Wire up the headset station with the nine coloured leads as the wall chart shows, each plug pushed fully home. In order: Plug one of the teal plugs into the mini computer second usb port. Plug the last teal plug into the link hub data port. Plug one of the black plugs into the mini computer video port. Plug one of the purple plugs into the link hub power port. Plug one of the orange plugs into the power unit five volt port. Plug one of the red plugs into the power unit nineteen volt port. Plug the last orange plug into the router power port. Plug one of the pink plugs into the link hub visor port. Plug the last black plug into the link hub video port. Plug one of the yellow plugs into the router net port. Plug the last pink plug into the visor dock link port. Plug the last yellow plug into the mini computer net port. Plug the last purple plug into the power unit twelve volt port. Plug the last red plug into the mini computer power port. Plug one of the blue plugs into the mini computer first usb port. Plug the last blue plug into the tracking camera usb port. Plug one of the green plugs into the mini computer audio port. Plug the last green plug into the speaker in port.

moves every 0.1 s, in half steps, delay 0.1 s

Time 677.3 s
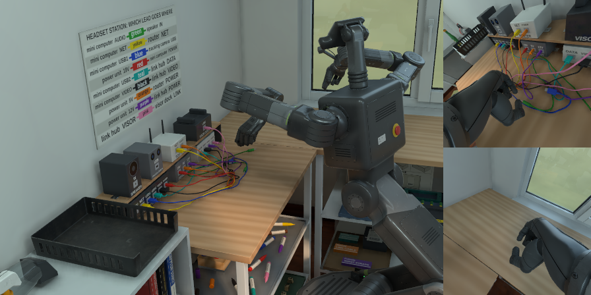C523 R600663795460591508520500598006t518532607i518563607m507544574r490540566l479539559e688639785 L513705745490599513580501560007t517469607i518438608m506456575r490460566l478460559e506635687

L502564574
L501558562e539566545
L499544546e528564528
L498534532e521558518
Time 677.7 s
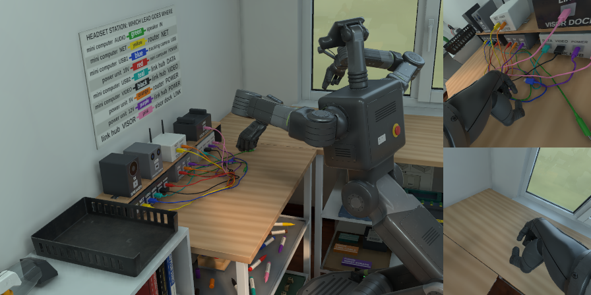C523 R600663795460591508520500598006t518532607i518563607m507544574r490540566l479539559e687640785 L514717758491599512582500558007t518469607i518438608m506456575r490460566l478460559e514647696

L497518518e511538509
Le504524502
hold
hold
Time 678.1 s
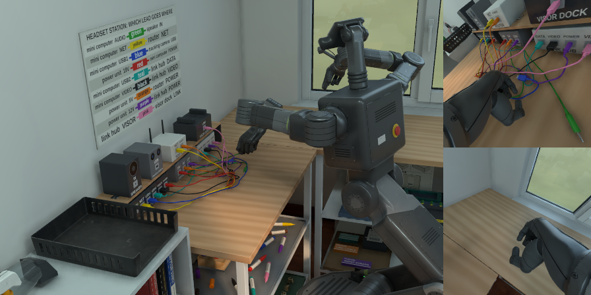C523 R600662795460591508520500598006t518532607i518563607m507544574r490540566l479539559e687640785 L514720761490599513582500558007t518469607i518438608m506456575r490460566l478460559e516652697

hold
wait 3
L498498496
hold
hold
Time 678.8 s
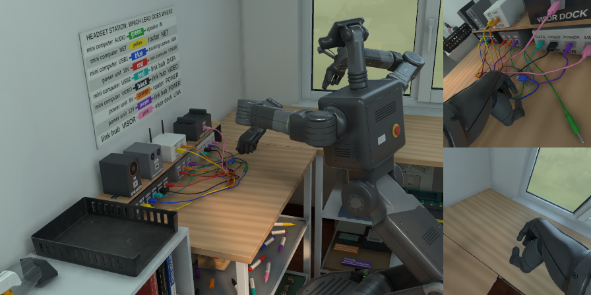C523 R600663795460591508520500598006t518532607i518563607m507544574r490540566l479539559e687640785 L514720760490599513582500558007t518469607i518438608m506456575r490460566l478460559e515652697

hold
L494504504
L485510507500496500500e508522505
L479524512500490500500e517540509
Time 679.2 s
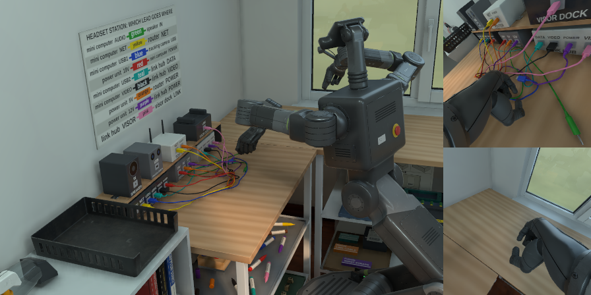C523 R600663795460591508520500598006t518532607i518563607m507544574r490540566l479539559e687640785 L512721761490599513581500558007t518469607i518438608m506456575r490460566l478460559e516654698

L475532514502486500500e523548512
L479532510502490502500e521542510
L490524505502494502500e516532505
L496520500e510526503
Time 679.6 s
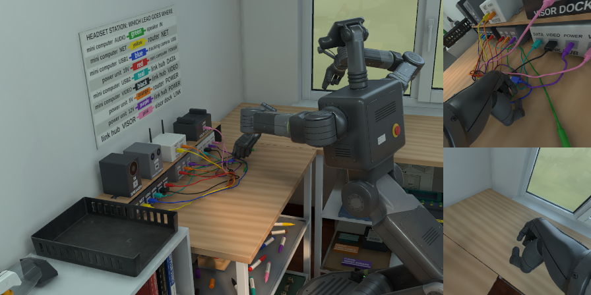C523 R600663795460591508520500598006t518532607i518563607m507544574r490540566l479539559e687640785 L508727764489599513577500564007t518469607i518438608m506456575r490460566l478460559e519661699

L500518500e510522501
L500516498e508520501
L500512498e506518500
hold
